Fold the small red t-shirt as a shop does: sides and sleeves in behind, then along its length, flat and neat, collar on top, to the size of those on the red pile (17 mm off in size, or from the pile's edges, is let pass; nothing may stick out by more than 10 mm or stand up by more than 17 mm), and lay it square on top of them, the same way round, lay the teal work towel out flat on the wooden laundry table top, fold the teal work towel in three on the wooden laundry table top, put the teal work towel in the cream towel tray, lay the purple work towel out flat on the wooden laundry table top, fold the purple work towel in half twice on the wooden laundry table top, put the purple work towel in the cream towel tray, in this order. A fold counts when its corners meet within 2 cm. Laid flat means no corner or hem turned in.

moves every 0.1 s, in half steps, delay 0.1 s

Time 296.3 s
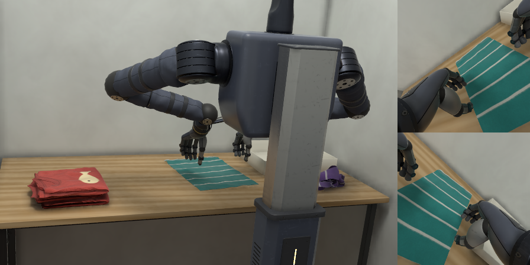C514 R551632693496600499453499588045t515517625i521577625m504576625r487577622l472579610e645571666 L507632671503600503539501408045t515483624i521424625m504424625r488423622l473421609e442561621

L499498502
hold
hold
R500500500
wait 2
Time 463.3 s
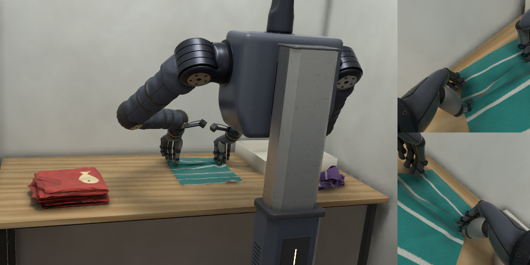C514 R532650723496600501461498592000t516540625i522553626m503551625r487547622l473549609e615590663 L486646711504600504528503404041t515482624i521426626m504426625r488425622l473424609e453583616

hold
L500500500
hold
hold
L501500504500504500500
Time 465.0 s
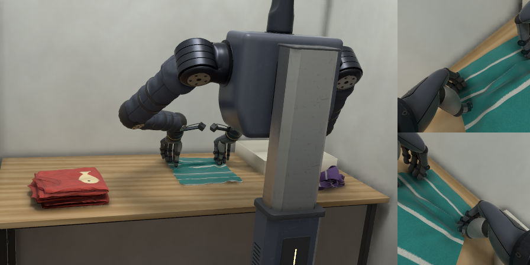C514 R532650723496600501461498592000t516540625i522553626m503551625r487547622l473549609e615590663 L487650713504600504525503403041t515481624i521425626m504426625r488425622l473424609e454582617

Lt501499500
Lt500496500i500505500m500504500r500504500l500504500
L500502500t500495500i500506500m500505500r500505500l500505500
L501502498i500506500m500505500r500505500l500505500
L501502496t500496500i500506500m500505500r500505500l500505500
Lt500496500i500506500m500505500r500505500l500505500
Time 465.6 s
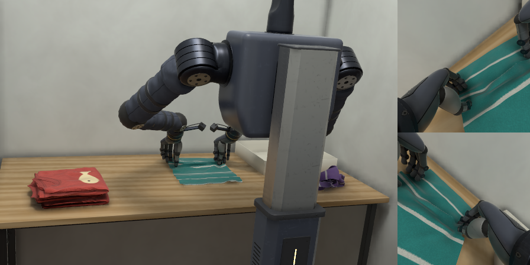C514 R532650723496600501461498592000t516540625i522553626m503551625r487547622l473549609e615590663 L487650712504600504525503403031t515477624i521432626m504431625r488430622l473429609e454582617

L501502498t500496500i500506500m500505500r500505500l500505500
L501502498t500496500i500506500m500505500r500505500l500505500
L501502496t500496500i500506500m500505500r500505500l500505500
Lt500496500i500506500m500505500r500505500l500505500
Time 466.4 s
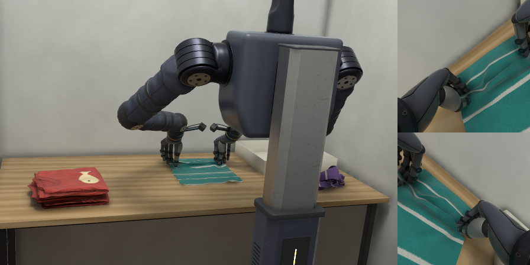C514 R532650723496600501461498592000t516540625i522553626m503551625r487547622l473549609e615590663 L487650711504600504525503403008t515468624i521447626m504443625r488443622l472442609e454583616

L501502496t500494500m500506500r500505500l500505500
L501502496t500494500m500506500r500505500l500505500
Lt500493499m500506499r500505500l500505500
L501504496t500493499m500506499r500505500
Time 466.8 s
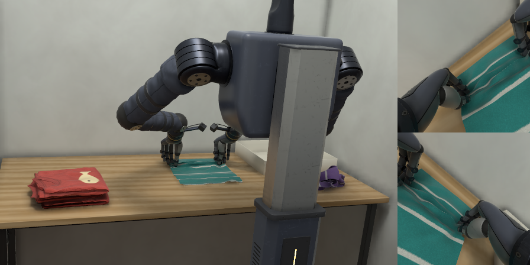C514 R532650723496600501461498592000t516540625i522553626m503551625r487547622l473549609e615590663 L487650710504600504525503403001t515465625i521450626m504448626r488449622l472448609e453583615

Lt500491497i499504498m500503498
Lt501486496i499508497m500503498
L498504499t501482494i499510496m501505497
hold
hold
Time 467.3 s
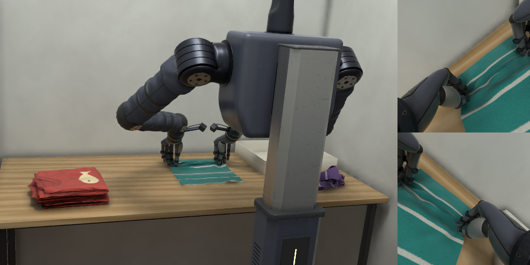C514 R532650723496600501461498592000t516540625i522553626m503551625r487547622l473549609e615590663 L487650710504600504524503403000t515464625i522449626m504449626r488453622l472451609e453583615

hold
R500500500 L500500500
R500498500502500501500 L501496498
R501492498503502503500 L501490498502500501500
R502484494503502503500 L501484496504498501500
R502478492503502503500 L503478490506498502500
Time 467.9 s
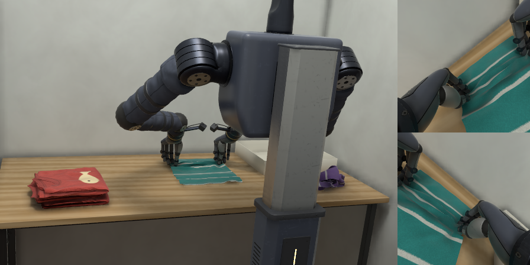C514 R532649723495600502462496592000t516540625i522553626m503551625r487547622l473549609e616590663 L487648709504600505525504403000t515463625i522449626m504449626r488453622l472451609e452583614

R501476490505504505500 L504474486508498502500
R502472484509502505500e522500496 L505470481510498503500
R504470478511500505500 L506468477512498503500
R505468474513500506500 L506468471514500504500
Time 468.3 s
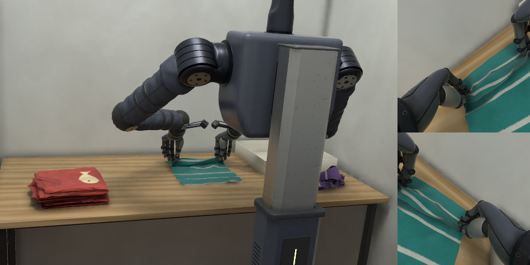C514 R532643720492599507463490592000t516540625i522553626m503551625r487547622l473549609e621590662 L488642706502599511526510404000t515463625i522449626m504449626r488453622l472451609e448583609

R506470469513500506500 L507470465515500504500
R509474467513498506500 L508474463515500504500e480502468
R507478467513498506500 L509480461514498504500
R509484465513498506500 L510484461514498504500
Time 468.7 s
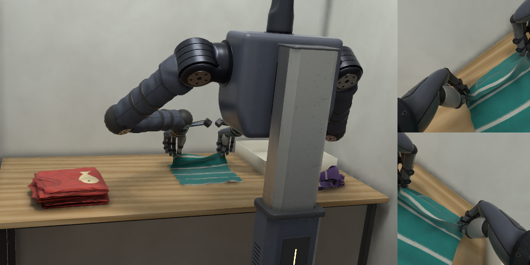C514 R534637714487598517463479591000t516540625i522553626m503551625r487547622l473549609e627592658 L489636699499597522526522406000t515463625i522449626m504449626r488453622l472451609e444584602

R510488463513498506500 L511488459514498504500
R510488461513498506500 L512490458514498504500
R509490459513498506500e525508478 L510492455514498504500
R509494459513498506500e525508478 L512496456514498504500
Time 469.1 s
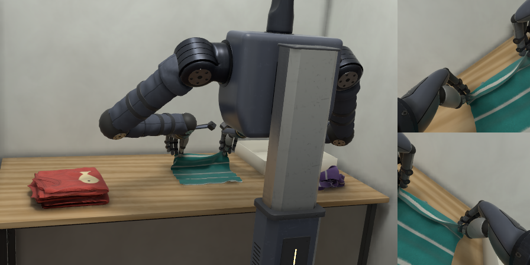C514 R535634707483595525463470588000t516540625i522553626m503551625r487547622l473549609e631594654 L491634692496595531527531409000t515463625i522449626m504449626r488453622l472451609e443587596

R511498459513498506500 L512498458512498503500
R511500459511498505500 L513500458512498503500
R511502459511498505500 L512504456511498505500e500510471
R511506459511498505500 L512508456509498505500
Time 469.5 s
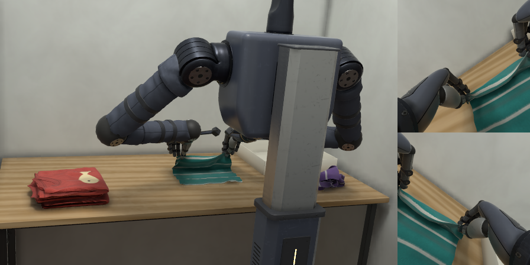C514 R538633698479591535463459584000t516540625i522553626m503551625r487547622l473549609e638597646 L494633681493591541527541413000t515463625i522449626m504449626r488453622l472451609e442590587

R511508459509498505500 L512508458510498503500
R512510462510498503500 L513510458510498503500
R512512462510498503500 L513512458510498503500
R512516462509498505500e518504474 L513514460508498502500
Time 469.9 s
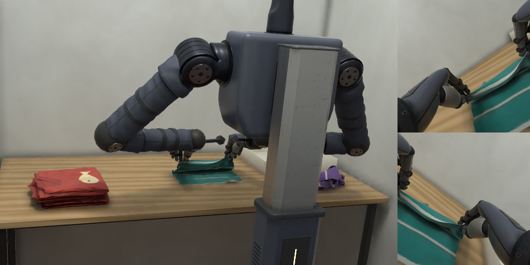C514 R540634689476588541463452580000t516540625i522553626m503551625r487547622l473549609e642599639 L497634672490588547527548417000t515463625i522449626m504449626r488453622l472451609e444593580

R510518463507496504500 L513516460508498502500
R509520465505496504500 L512520462505498504500
R511524468505498504500 L514522464505498504500e509510482
R510526472 L513524468506498502500e510510486
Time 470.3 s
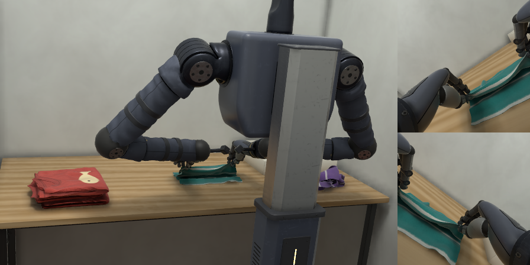C514 R542638682472585545463447576000t516540625i522553626m503551625r487547622l473549609e646600633 L499638664488585551528553420000t515463625i522449626m504449626r488453622l472451609e446596575

R509528475502498501500 L510528470
R505526481 L508528477500498500500
R505524483 L507526483500498500500
R504520486 L506520487
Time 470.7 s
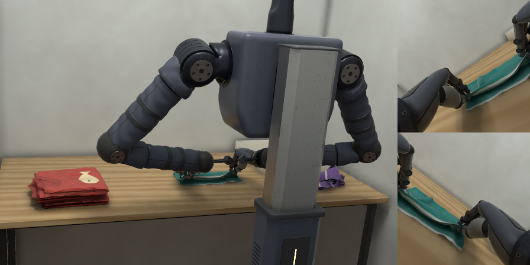C514 R544644677471584546463446575000t516540625i522553626m503551625r487547622l473549609e647601630 L501644658487584553528555421000t515463625i522449626m504449626r488453622l472451609e448598572

R505516491 L503518488
R501510496 L502512494
R501506498 L501508498
R501504498
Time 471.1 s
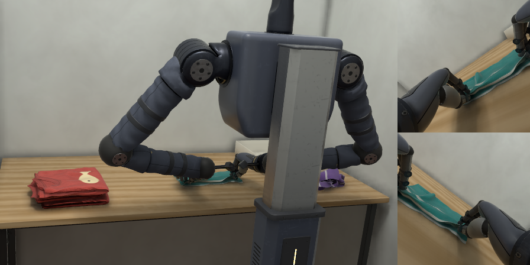C514 R544647675471584546463446575000t516540625i522553626m503551625r487547622l473549609e647602628 L502647656486584553529555421000t515463625i522449626m504449626r488453622l472451609e449598571

hold
hold
hold
R500498500497500497500t500513495i498492497m501499499r500503500l499502500 L501502496t501488496i498506498m500502499r499496501l499497501
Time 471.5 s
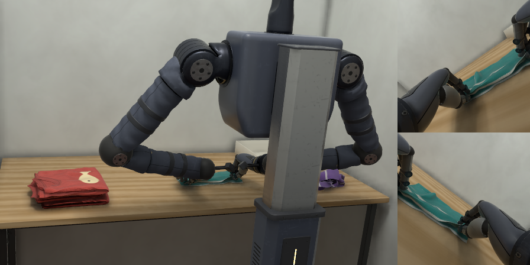C514 R544647675471584546463446575000t516540625i522553626m503551625r487547622l473549609e647602628 L502647656486584553529555421000t515463625i522449626m504449626r488453622l472451609e449599571

R502498499489500495500t500499499i499504500m500509501r499512501l497511501 L502504494t500505500i499489502m499486501r499485502l497485503
R502496499484500491500t499483499i499518500m500517500r499523502l498523501 L501502498496500499500t500524500i500472501m499470500r499468502l499471502
R501492496482500491500t500477499i500520500m500520500r500522500l500522500 L501498504492500498500t500531500i500468500m500468500r499463500l501467499
R501492496480500488500t500479500i500518499m501515500r501514499l502517499 L498496508490502497500m500480499r501475498l502476497
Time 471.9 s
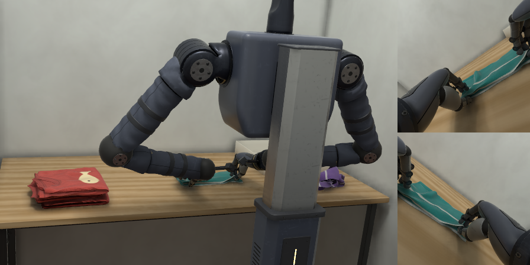C514 R545647674475589539460454580016t515532625i521563627m503563625r486563623l470565611e647601630 L502647656487584552529553420028t515473625i522433628m504428627r486430624l469429612e449599570

R504494495480500488500t500490500m500510500r501509498l502509499e495492528 L499502504490502497500t500522499i499486498m500489499r501488497l502487497
R502494494480500488500m500505500r500506499l501505499 L497504503490502497500t499521498
R502498492478500488500r500504500 L496504505491502495500t499522498l501498499
R502500492478500488500 L498504506491502495500t499521498
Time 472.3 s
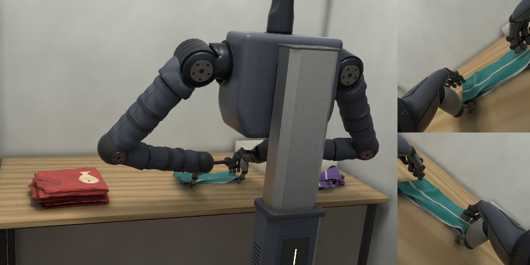C514 R546646672484596523457472586044t515517625i521576625m504576625r487576621l472578609e645599636 L502646658490588546529547417061t516488624i521413626m504412626r487412621l472410609e447597572

R504502493480500488500 L498504506490502497500t499519498
R502504494480500488500 L498504506488502497500
R501506496480500490500 L496506507486502496500t499514499l500501500e491490516
R503508497480500490500 L496506507485502496500t499510499l500499500e493490519
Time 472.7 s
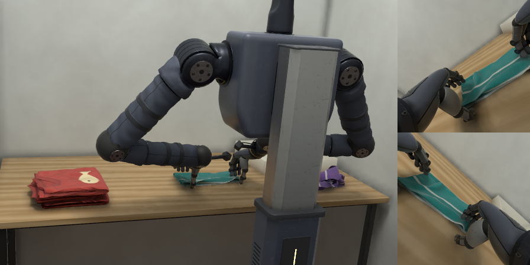C514 R547647670491599510455487589044t515517625i521577625m504576625r487577622l472579609e644599639 L501646659493591540529540413071t516498623i521412626m504412626r487412621l472410609e446596574

R503508497482500491500 L496506507486502496500t498508499l500499500e494492515
R501506496488500492500 L496504507488502497500t498505499e496494514
R502504494491500495500 L496502507488500497500t498502500e496494514
R504502495 L498502508490500497500t498498500
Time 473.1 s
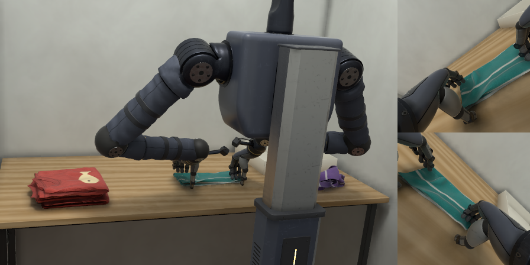C514 R547649669497600498455501589044t515517625i521577625m504576625r487577622l472579609e641598642 L501647661496595529530529409077t515504623i521412626m504412626r487412621l472409609e444594578

R503502497 L497500510490502497500t499494500
L497498510490502497500t501492501
R501502498 L497498510492502498500t501493502
L497500510492502498500
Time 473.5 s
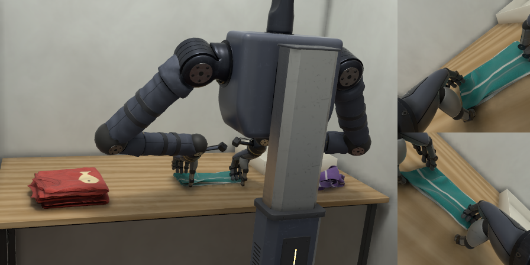C514 R548649668497600497455501589044t515517625i521577625m504576625r487577622l472579609e642598642 L500647662498597524529523407071t514498623i521412626m504412626r487412621l472409609e444593580

L497500510492502498500
L498500508494502498500t500499500
L498500508495502496500
L498500508495500496500
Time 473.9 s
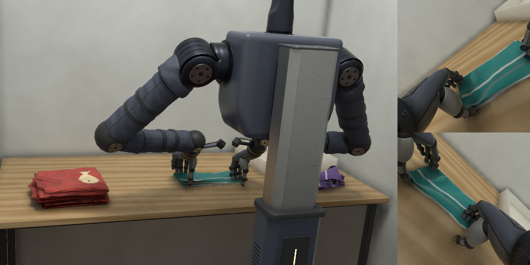C514 R548649668497600497455501589044t515517625i521577625m504576625r487577622l472579609e642598642 L500647664500598518528517406067t515494625i521412626m504412626r487412621l472409609e443592583

L498500506494500498500
hold
L499500502498502499500
hold
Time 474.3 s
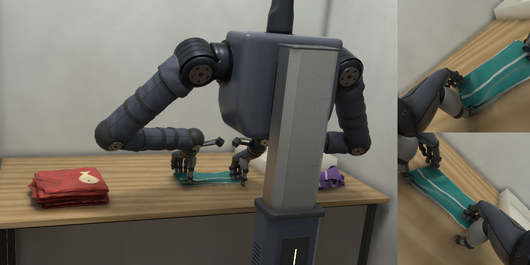C514 R548649668497600497455501589044t515517625i521577625m504576625r487577622l472579609e642598642 L500647665501599515528514405067t515494625i521412626m504412626r487412621l472409609e443591584

hold
hold
L501504502496500501500
L501508502492500500500
L499508502490500499500
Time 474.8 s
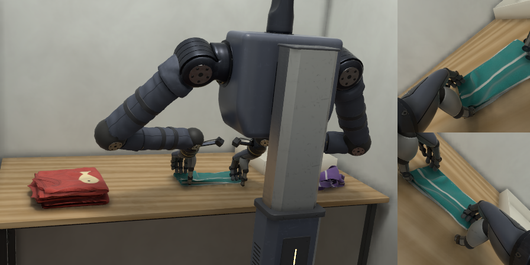C514 R548649668497600497455501589044t515517625i521577625m504576625r487577622l472579609e642598642 L500647665501599514527513405067t515495625i521412626m504412626r487412621l472409609e443591584

L499508502492500498500
L499506502494500498500
L499506502494500498500
L499504502496500499500t500497500m500501500r500505500l500505501
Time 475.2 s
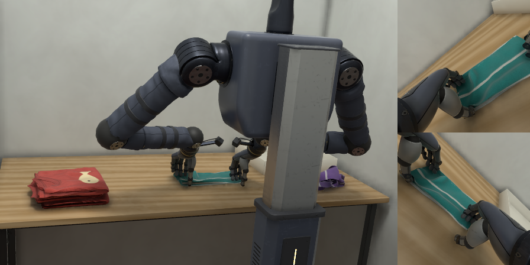C514 R548649668497600497455501589044t515517625i521577625m504576625r487577622l472579609e642598642 L500649665502600508527507404067t515494625i521412626m504412626r487412621l472409609e443591586

Lt501491500i500503500m500503500
L498502499498500499500t501486500i500505500m500504500
Lt501489500i500505500r500503500l500502500
Li500504499m500505499r500505500l500504500
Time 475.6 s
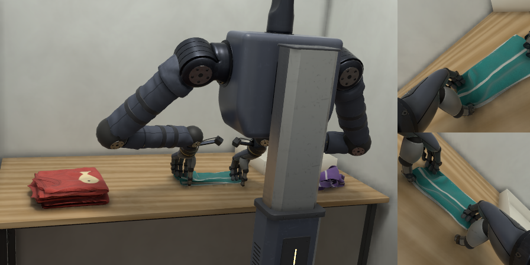C514 R548649668497600497455501589044t515517625i521577625m504576625r487577622l472579609e642598642 L500649665503600505527504404058t515488625i521415626m504414626r487416621l472414610e443591587

L500502500i500504499m500506499r500507500l500506500
Lt500500499l500504500
L500502500500498500500t500503500i500498500m500500501r500500501l500500499
Lt499512501i500490501m500491501r500489501l500491499
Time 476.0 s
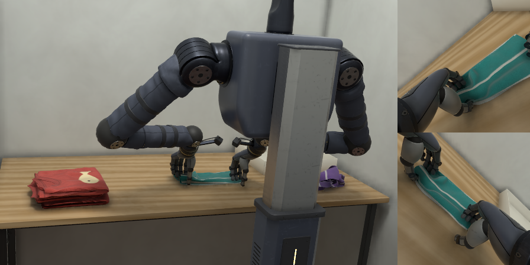C514 R548649668497600497455501589044t515517625i521577625m504576625r487577622l472579609e642598642 L499650666503600505528504404047t516483624i521420625m504420625r487423621l472420610e443591587

L498502501500496500500t499519501i500484501m500485501r500482500l500483497
L497502503500494500500t500519500i500487500m500485500r500483499l501487498
L497502503500494500500t500515498m500488499
L497502503500494500500t501511498m500492499l500497499
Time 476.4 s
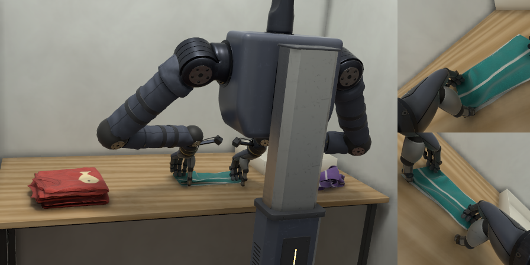C514 R548649668497600497455501589044t515517625i521577625m504576625r487577622l472579609e642598642 L499650666503600505531504405080t515500625i521405626m504405626r487405622l473405607e444591587

L497502503500494500500
L496500505500494500500
L496500505500494500500t500499500m500498500r500501500
L497500503t500490502i500503501m500502501r500505500l500503502
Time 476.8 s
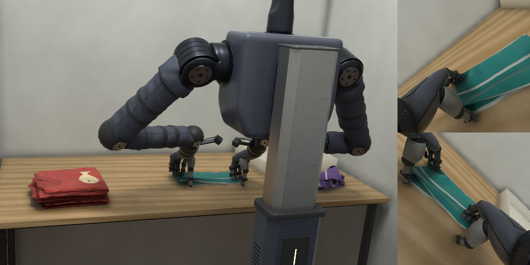C514 R548649668497600497455501589044t515517625i521577625m504576625r487577622l472579609e642598642 L498650667503600505535504406092t515508624i521404625m504400625r487403621l472403606e445592588

L498500501500498500500t500483503i500507501m500505501
Lt500497501i501500500m500501500r501500500l499500500
Lt500496500i500501500m500501500r500501500l500501500
Lt500492500i500503500m500502500
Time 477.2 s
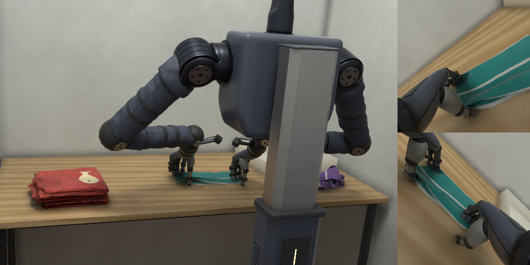C514 R548649668497600497455501589044t515517625i521577625m504576625r487577622l472579609e642598642 L498650667503600505536504407079t515498626i521407626m504402625r488406622l472405607e445592588

Lt500489500m500503500
Lt500494500r500502500l500501501
Lt500499500m500503500r500503500l500502501
Lt500502499r500504500l500503502
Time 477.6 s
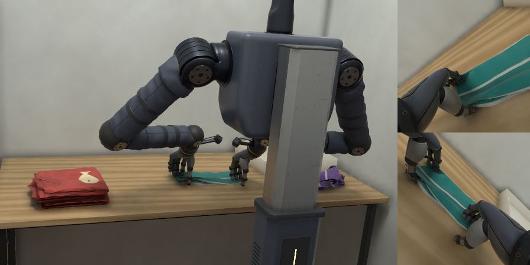C514 R548649668497600497455501589044t515517625i521577625m504576625r487577622l472579609e642598642 L498650667503600505536504407068t515491626i521411626m504404625r487408621l472407608e445592588

Lt500503499
Li500500499r500502500l500502501
Lt500504500i500498500m499500500r500499501l500499500
L501500498498500499500t500510500i500491500m500495500r500492501l500493497
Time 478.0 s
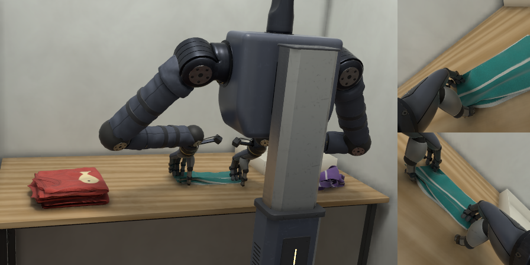C514 R548649668497600497455501589044t515517625i521577625m504576625r487577622l472579609e642598642 L498650667503600505536504407070t515493625i521411626m504405625r487412621l472411609e445592588

Lt500516499i500487499m500490500r500488500l500490496
L501500498498500499500t500515498i500487498m500490500r500485499l500490496
L501500496496500499500m500491500r500489499
L502498494m499494500l499493496e496494505
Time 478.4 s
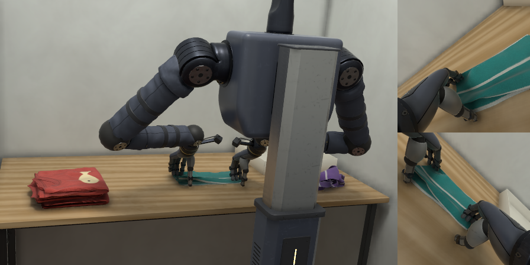C514 R548649668497600497455501589044t515517625i521577625m504576625r487577622l472579609e642598642 L498650667503600504536503407096t515510624i521396625m504396625r487397622l473402605e445592588

L501498496m499495500
L501500496499500498500
L504500495497500497500m500499499
hold
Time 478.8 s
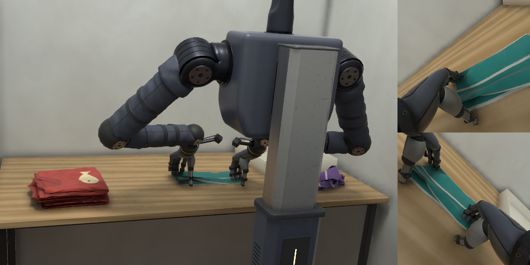C514 R548649668497600497455501589044t515517625i521577625m504576625r487577622l472579609e642598642 L498649666504600503536501407096t515512623i521394624m504391625r487393621l472399604e444591588

L502498499498500499500m500502500
L501498498498500499500
L500498500498500499500m500502500
Lm500502500
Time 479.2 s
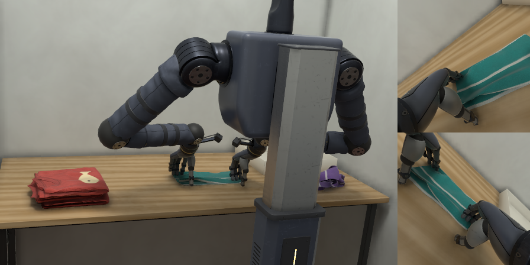C514 R548649668497600497455501589044t515517625i521577625m504576625r487577622l472579609e642598642 L499649665505600501536499407096t515512623i521394624m504391625r487393621l472399604e444591589

hold
hold
R500494500 L500496500
R500486500 L500488500
R501474498 L500482500
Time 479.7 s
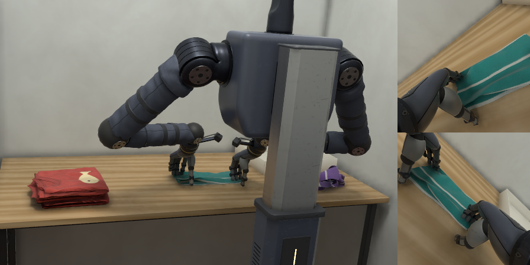C514 R548648668497600497455501589044t515517625i521577625m504576625r487577622l472579609e642598642 L499648665505600500536499407096t515512623i521394624m504393625r487393621l472399604e444591589

R499468496 L499478502
R498462493 L499476504
R494462490 L499478504
R496476493 L499488502
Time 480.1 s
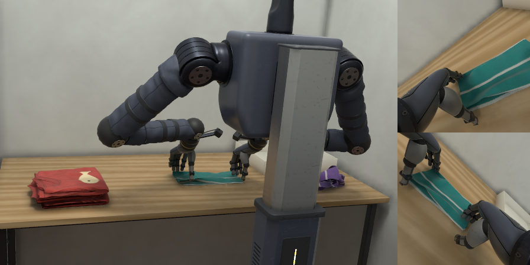C514 R548641667497600497455501589044t515517625i521577625m504576625r487577622l472579609e641598643 L498644666504600501537499407096t515512623i521394624m504393625r487393621l472399604e443590590

R499492498 L500496500
hold
hold
hold
Rt515506500i500510500m500505501r500501500
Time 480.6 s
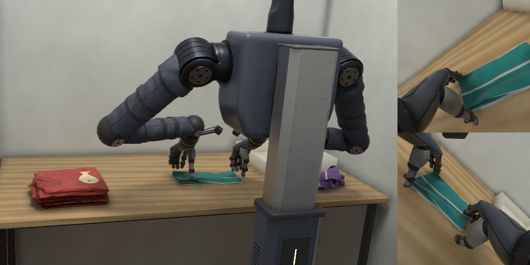C514 R547639666497600497455501589044t515517625i521577625m504576625r487577622l472579609e641598643 L498643666505600500537499407096t515512623i521394624m504393625r487393621l472399604e443590590

Rt540526493i502531496m500521503r499512501l499504500
Rt551548478i504554481m500547497r498528499l495516496
Rt537563462i505549476m500559484r496556484l491529489
Rt501564455i503530481m501547480r496550480l491533482
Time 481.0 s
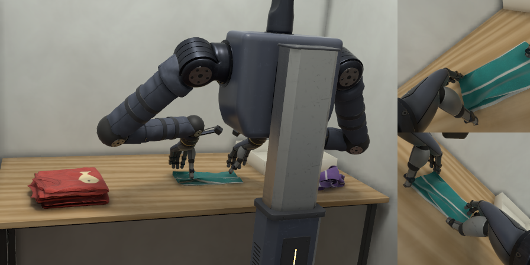C514 R547639666497600497455501589048t571562605i525628611m504623623r485609620l467595605e641598643 L498643666505600500537499407096t515512623i521394624m504393625r487393621l472399604e443590590

Rt487541470i501510492r498534479l493526482
Rt487516489i501506494m500511491r500509493l498510493
Rt496500502i497494506m500499501r500499500l499503497
Rt496487510i491465523m499457518r501476515l501491507
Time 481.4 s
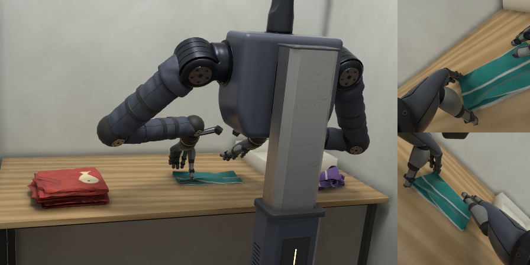C514 R547639666497600497455501589028t560601576i526639602m504648607r483640603l461618590e641598643 L498643666505600500537499407096t515512623i521394624m504393625r487393621l472399604e443590590

Rt489473513i491431527m500410503r504427512l505460514
Rt478461508i495422515m502407465r506407475l513428495
Rt469458496i499449502m503444453r506431450l514434468
Rt475469492i502470495m502484469r502474454l504463458
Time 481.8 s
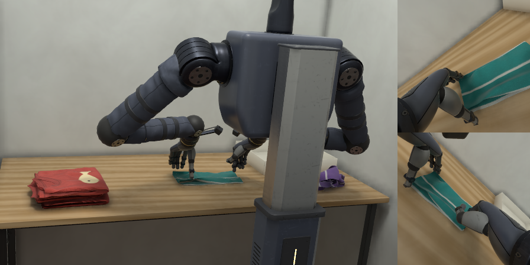C514 R547639666497600497455501589000t542570588i516565628m505550597r488550600l473559597e641598643 L498643666505600500537499407096t515512623i521394624m504393625r487393621l472399604e443590590

Rt486483494i501489497m500497491r501497480l505491473
Rt494495497i500496499m500499494r500500494
Rt498499499m500500495l502500497 Lt500491501i500504501m500505500r500505500l500505502
R499500498t499499498l501501498 Lt500490501m500506500
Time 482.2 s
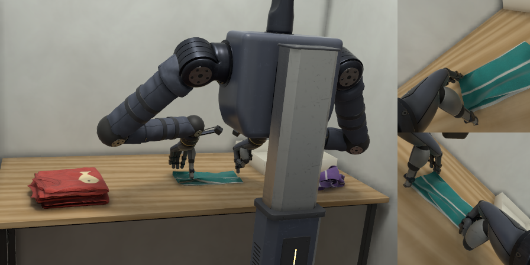C514 R547639666497600497455501589000t523545583i517548625m506543575r490540566l477538561e641598643 L498643666505600500537499407096t515510623i521395625m504394625r487395622l472401605e443590590

R495498496502500501500t499499498 L499500502t500491501i500507501m500506500r500505500l500505503
R491498494506498502500t499500498 L499500504498500499500t500493500i500506500m500506500r500505500l500506502
R488496491508496502500t499500499e496502501 L496500505t500494500i500505500m500506500r500505500
R483496487509494505500 L496500507498502499500t500494500i500504500m500506500r500505500l500505501
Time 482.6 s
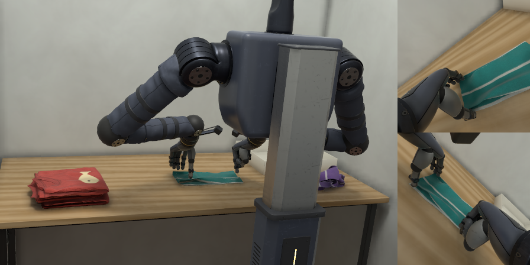C514 R545639665496600500454498589000t522544581i517548625m506544574r490540566l478539559e640598643 L498643667505600500536498407080t515499624i521404625m504403625r487402621l473410609e443590590

R479496486511494505500 L495500509498502499500t500493500i500505500m500506500r500505500l500507501
R475498485513494506500 L495500511496502499500t500493500i500505500m500506500r500505500l500506500
R473498484514494508500 L497498512496504499500i500505500m500506500r500505500l500505500
R473498486514494508500 L497500512t500495500i500505500m500505500r500505500l500504500
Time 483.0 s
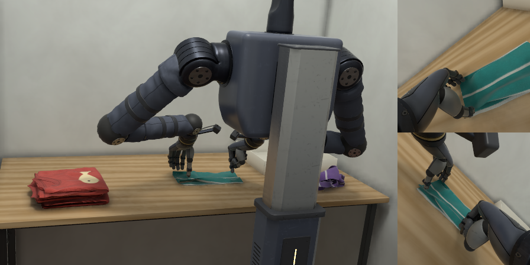C514 R541638663492599508450489586000t521544580i517548625m506544574r490540566l478539559e638600642 L497643668505600497535496406068t515492624i521409625m504409625r487407621l473417609e443589591

R471500486513492506500 L495500509498502501500t500495500i500505500m500505500r500505500l500505500
R469500485513492506500 L495500509496502501500i500505500m500505500r500505500
R469500485515494506500 L495500511496502499500t500496500i500505500m500505500r500505500l500504500
R468500487514494508500e483510495 L495500511498502499500t500497500i500505500m500505500r500505500l500505500
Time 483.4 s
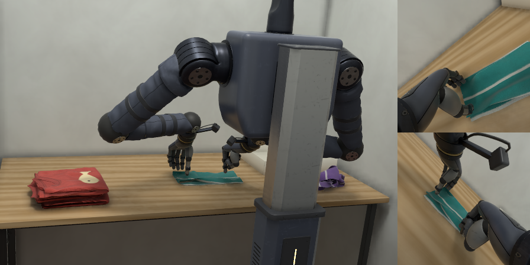C514 R533638660486597519447476581000t521544580i517548625m506544574r490540566l478539559e634603638 L496643671505600494533493406055t515486624i521416625m504417625r487414621l473423609e443588594

R468500487512494508500 L495500509498502499500t500496500i500505500m500505500r500505500
R468502489511492507500 L497500510496502499500i500505500m500505500r500505500l500504500
R466506489511492507500 L497500512496504499500t500497500i500505500m500504500r500505500l500505500
R463508490510492509500 L495500511t500497500i500505500m500504500r500505500
